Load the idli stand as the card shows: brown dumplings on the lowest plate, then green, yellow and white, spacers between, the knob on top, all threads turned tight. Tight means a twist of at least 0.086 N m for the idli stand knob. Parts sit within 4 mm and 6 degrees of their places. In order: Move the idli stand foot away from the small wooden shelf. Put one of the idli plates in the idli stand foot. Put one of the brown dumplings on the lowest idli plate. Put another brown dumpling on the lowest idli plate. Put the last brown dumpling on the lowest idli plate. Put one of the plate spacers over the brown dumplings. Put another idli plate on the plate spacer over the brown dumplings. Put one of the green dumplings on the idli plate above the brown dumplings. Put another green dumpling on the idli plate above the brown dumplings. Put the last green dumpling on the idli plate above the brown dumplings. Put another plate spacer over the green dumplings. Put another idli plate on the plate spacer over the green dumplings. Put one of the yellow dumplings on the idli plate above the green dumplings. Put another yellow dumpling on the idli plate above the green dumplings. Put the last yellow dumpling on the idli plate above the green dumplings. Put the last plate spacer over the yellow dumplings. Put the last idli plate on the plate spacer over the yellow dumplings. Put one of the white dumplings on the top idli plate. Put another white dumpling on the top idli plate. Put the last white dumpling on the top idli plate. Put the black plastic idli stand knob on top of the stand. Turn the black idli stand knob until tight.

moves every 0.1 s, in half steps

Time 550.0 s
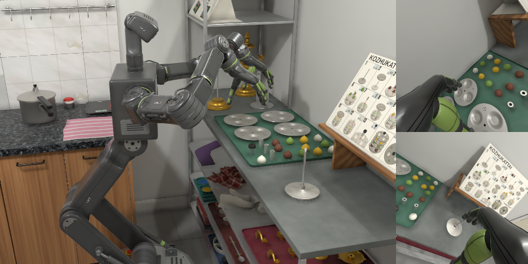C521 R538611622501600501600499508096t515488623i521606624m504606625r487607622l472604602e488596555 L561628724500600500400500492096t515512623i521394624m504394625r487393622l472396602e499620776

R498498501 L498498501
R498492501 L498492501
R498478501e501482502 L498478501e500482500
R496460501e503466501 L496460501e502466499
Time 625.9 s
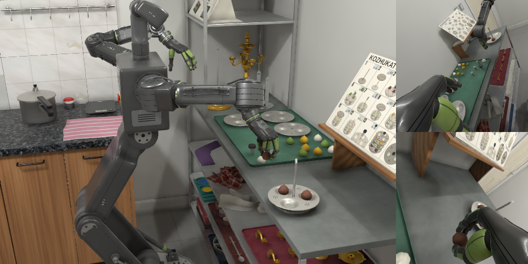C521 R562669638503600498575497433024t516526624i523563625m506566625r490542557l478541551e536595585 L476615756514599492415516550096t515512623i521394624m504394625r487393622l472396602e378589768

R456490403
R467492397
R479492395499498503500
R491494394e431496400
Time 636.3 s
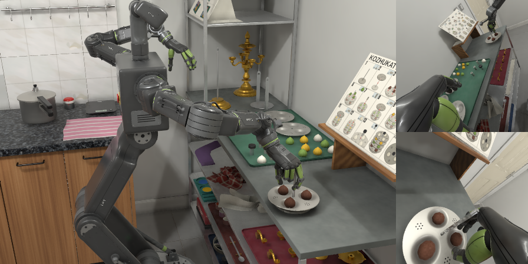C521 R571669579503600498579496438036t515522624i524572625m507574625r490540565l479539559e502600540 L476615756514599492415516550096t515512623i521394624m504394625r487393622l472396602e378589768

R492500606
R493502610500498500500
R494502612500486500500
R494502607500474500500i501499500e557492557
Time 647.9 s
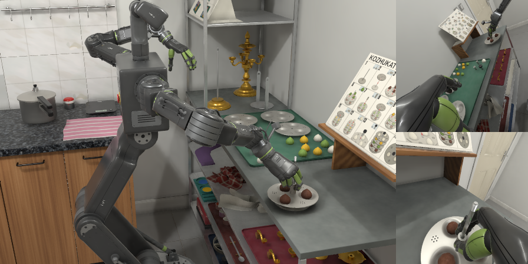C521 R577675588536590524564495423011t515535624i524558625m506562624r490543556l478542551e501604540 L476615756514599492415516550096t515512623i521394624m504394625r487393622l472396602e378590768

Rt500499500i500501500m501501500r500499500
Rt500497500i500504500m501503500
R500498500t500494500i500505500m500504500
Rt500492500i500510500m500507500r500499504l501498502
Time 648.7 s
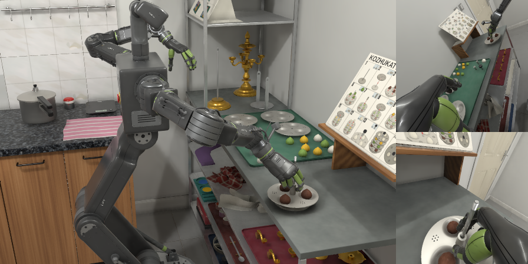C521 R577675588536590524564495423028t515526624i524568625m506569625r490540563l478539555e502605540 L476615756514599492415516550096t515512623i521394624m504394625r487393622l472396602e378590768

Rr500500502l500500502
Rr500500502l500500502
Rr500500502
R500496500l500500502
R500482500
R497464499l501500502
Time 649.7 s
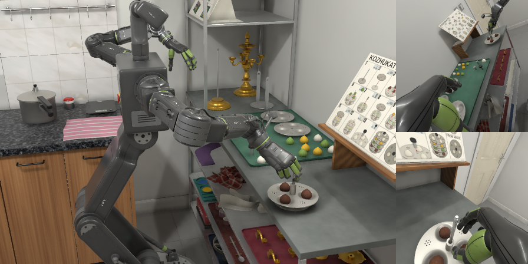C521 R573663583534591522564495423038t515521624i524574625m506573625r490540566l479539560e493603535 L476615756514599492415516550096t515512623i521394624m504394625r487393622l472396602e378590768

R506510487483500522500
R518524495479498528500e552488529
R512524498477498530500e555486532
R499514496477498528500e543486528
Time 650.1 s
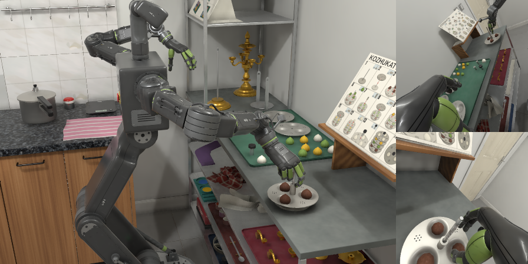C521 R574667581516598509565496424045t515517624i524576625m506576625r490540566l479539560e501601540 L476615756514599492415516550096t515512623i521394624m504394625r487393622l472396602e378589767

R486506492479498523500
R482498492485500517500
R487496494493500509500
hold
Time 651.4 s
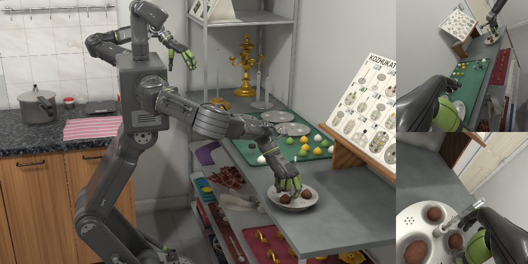C521 R570678578501600498566497425045t515517624i524576625m506576625r490540566l479539560e506602543 L476615756514599492415516550096t515512623i521394624m504394625r487393622l472396602e378590768

R500518500
hold
hold
Rt500506500i500495500m500496500
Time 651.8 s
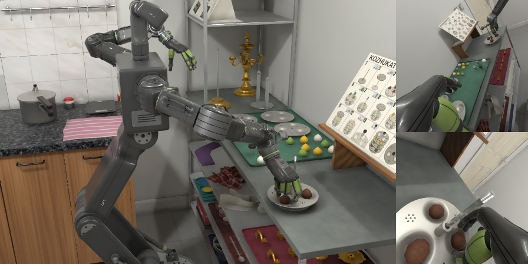C521 R570680578502600498566497425045t515517624i524576625m506576625r490540566l479539560e507603544 L476615756514599492415516550096t515512623i521394624m504394625r487393622l472396602e378590768

hold
Rm500496500
Rt500504500i500496500m500496500
Rt500504500i500496500m500496500
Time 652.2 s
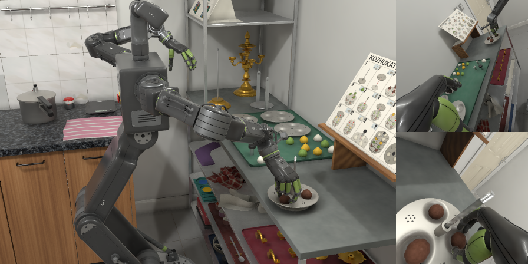C521 R570680578502600498566497425034t515523624i524571625m506572625r490540566l479539560e507603544 L476615756514599492415516550096t515512623i521394624m504394625r487393622l472396602e378590768

Rm500496500
Ri499499500m500499500r500500499
Rt500505499i499499500m500498500r500500497l500500498
Rt500504499m500499500
R501496502i500498500m500498500r500500497l500500497
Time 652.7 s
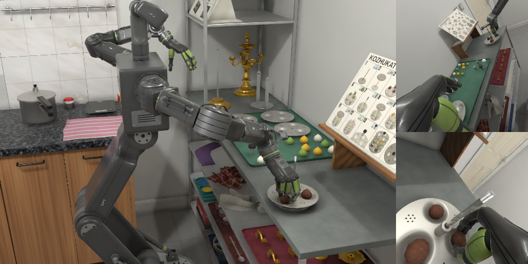C521 R570680578502600498566497425028t515526624i523568625m506569625r490540564l479539558e507603544 L476615756514599492415516550096t515512623i521394624m504394625r487393622l472396602e378590768

R503496503m500497499r500500497
R505498502r500501498l500501498
R504502500
R507502497t500503500r500501499l500501499
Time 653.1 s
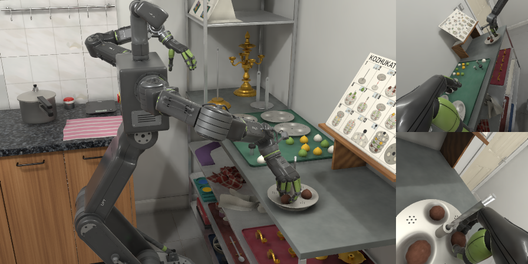C521 R571680578502600498566497425027t515526624i524567625m506568625r490541561l479540556e508603544 L476615756514599492415516550096t515512623i521394624m504394625r487393622l472396602e378590768

R512500493
R516498492
R517500494t500504499i500498499
R517500494m500497499l500500499
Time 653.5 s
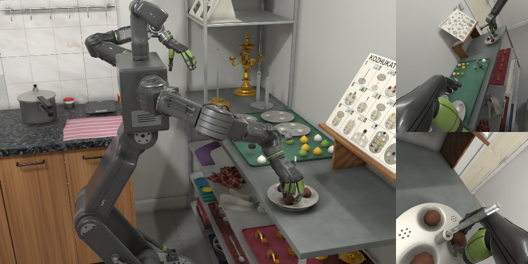C521 R574680577502600498566497425027t515526624i524567625m506568625r490541561l478540555e509603545 L476615756514599492415516550096t515512623i521394624m504394625r487393622l472396602e378590768

R515500494i500498500
R504498499t501505499r499501499
R491498504t501504500i500499500m500498500r500500499
R490498502t500501500m500499500r500499500
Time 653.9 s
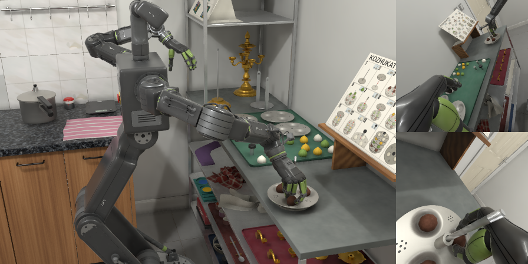C521 R575680577502600498566497425025t515527624i524566625m506568625r490541560l478540554e509603545 L476615756514599492415516550096t515512623i521394624m504394625r487393622l472396602e378590768

Rt500498500i500501499m500501500r500499501
Rt500496500i500503500m500504500
Rt500495500i500506500m500506500
hold
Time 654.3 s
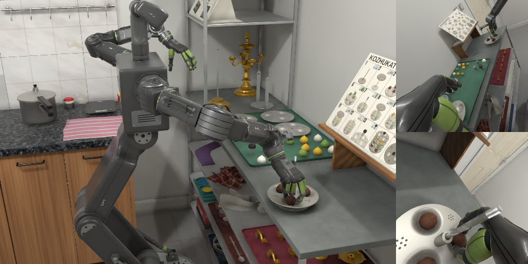C521 R574680577502600498566497425031t515524624i524569625m507571625r490540561l478540554e508603545 L476615756514599492415516550096t515512623i521394624m504394625r487393622l472396602e378590768

Rt500496500m500502500
hold
Rt500497500
hold
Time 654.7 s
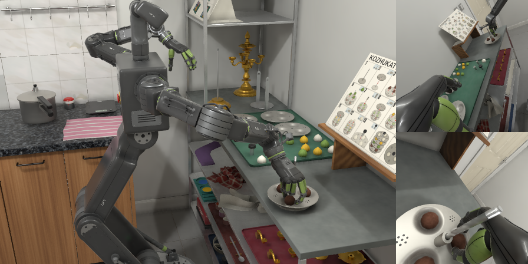C521 R574680577502600498566497425037t515521624i524572625m507573625r490540561l478540554e508603545 L476615756514599492415516550096t515512623i521394624m504394625r487393622l472396602e378590768

hold
Rt499498500
hold
hold
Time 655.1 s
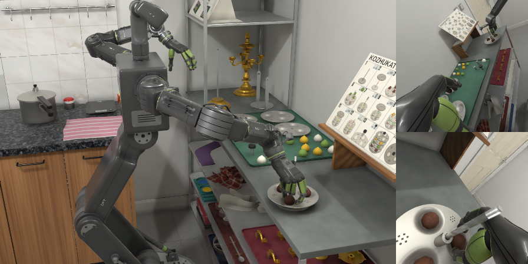C521 R574680576502600498566497425038t515520624i524572625m507573625r490540561l478540554e508603545 L476615756514599492415516550096t515512623i521394624m504394625r487393622l472396602e378590768

R500482500
R498460501t500496500i500503500m500503500r500500501l500500502e493484494
R485436501500502500500t500497500i500504500r500500502l501499503e483478489
R468426502500506500500t501498500m500503500r500501503l501499504
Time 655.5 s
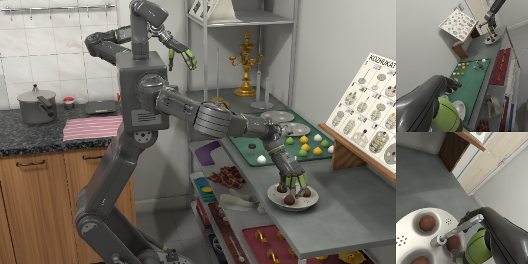C521 R573672577502600498566497425043t514517624i524574625m507575625r490540562l478540556e506600543 L476615756514599492415516550096t515512623i521394624m504394625r487393622l472396602e378589767

R440450489500512500500r500500502
R418480476500518500500i500501500r500500502l500500502
R408500463498524501500r500500502l500500501
R416506462498528501500r500500502
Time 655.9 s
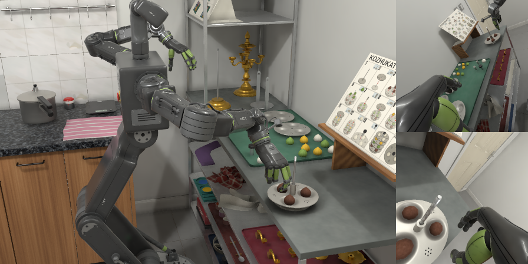C521 R558666572502600497556497417045t515516624i524576625m507577625r490541565l479539559e496601537 L476615756514599492415516550096t515512623i521394624m504394625r487393622l472396602e378589767

R447508490500530500500
R481508522500530500500
R514506546499532503500
R534504555499536503500e593486558 Le499500498
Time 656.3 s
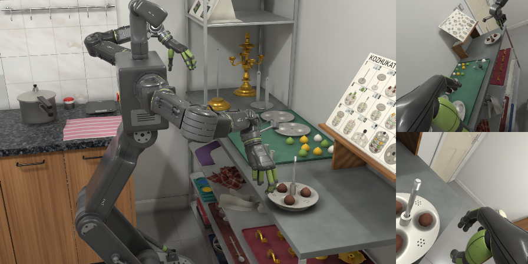C521 R551668573502600497539497408045t515516624i524576625m507577625r490541566l479539559e501601539 L476615755514599492415516550096t515512623i521394624m504394625r487393622l472396602e378589767

R548502563500538500500
R556498568500536500500
R560498573500534500500
R560498571500530500500
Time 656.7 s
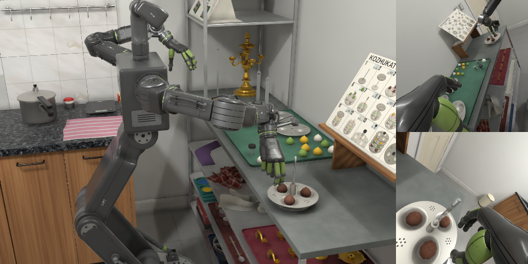C521 R563668589500600497510497401045t515516624i524576625m507577625r490541566l479539559e520600556 L476615756514599492415516550096t515512623i521394624m504394625r487393622l472396602e378589767

R545500555500520500500
R531498535500512500500
R515498516500506500500
hold
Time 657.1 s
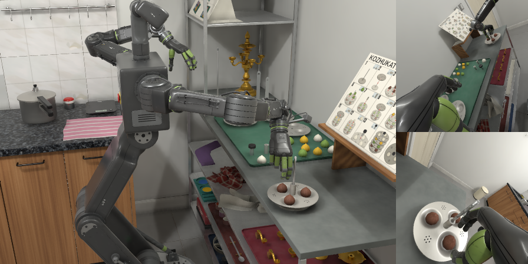C521 R571668598499600497499497400045t515516624i524576625m507577625r490541566l479539559e528601567 L476615756514599492415516550096t515512623i521394624m504394625r487393622l472396602e378589767

hold
hold
hold
hold
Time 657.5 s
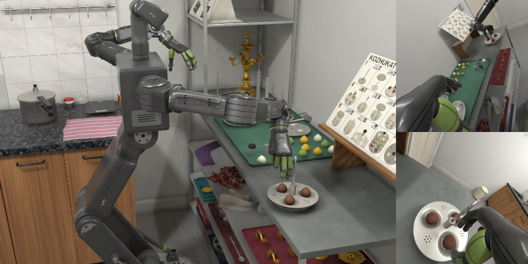C521 R571668598499600497498497400045t515516624i524576625m507577625r490541566l479539559e528601567 L476615756514599492415516550096t515512623i521394624m504394625r487393622l472396602e378589767

R500512494501500497500e501496502
R500528489e499506496
R501538491e501516502
R500542494
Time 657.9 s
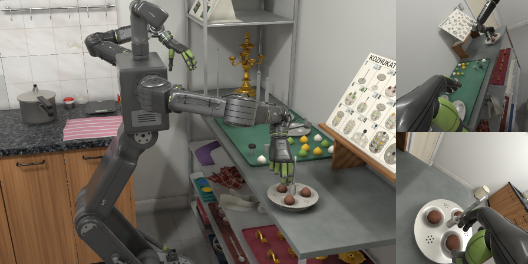C521 R571675596500600497498497400045t515516624i524576625m507577625r490541566l479539559e528602567 L476615756514599492415516550096t515512623i521394624m504394625r487393622l472396602e378589767

R500538496
R499530498
R500516500
hold
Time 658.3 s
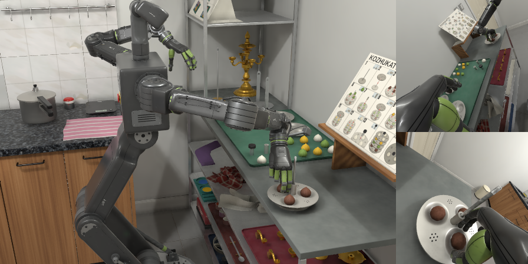C521 R571680596500600497498497400045t515516624i524576625m507577625r490541566l479539559e529605568 L476615756514599492415516550096t515512623i521394624m504394625r487393622l472396602e378589767

hold
Rt500506500i500495500m500495500
Rt500510500i500491500
Rt500505500i500496500
Rt500503500i500496500m500495500
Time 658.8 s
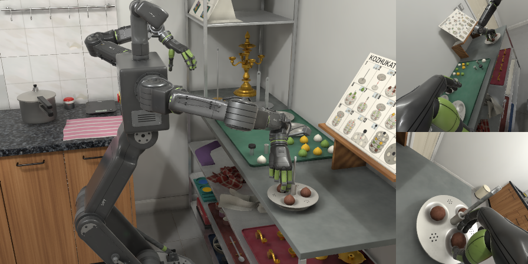C521 R571680596500600497498497400034t515523624i524571625m507572625r490541566l479539559e529605568 L476615756514599492415516550096t515512623i521394624m504394625r487393622l472396602e378589767

Rt500503500i500497500
Rm500496500
Rt500501500i500501500m500499500
Rt500502500i500501500r500500498l500500499
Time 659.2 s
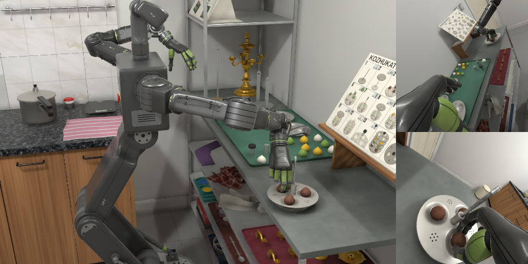C521 R571680596500600497498497400029t515524624i523568625m507568625r490541566l479539559e529605568 L476615756514599492415516550096t515512623i521394624m504394625r487393622l472396602e378589767

Rr500500497l500500497
R500498500t500504499i500498500m500498499
R501496502i500497500r500500497
R503498501m500497500l500501498
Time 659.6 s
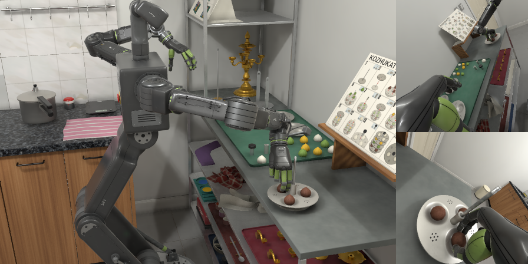C521 R571680596500600497498497400028t515526624i523568625m507568625r490540563l479539557e529605568 L476615756514599492415516550096t515512623i521394624m504394625r487393622l472396602e378589767

R503500501t500501500i500499500m500498500l500500499
Rt500499500i500501500m500499500r500500501l500500501
R500502500t500498500i500503500m500502500
Rt500496500i500505500m500504500l500500501
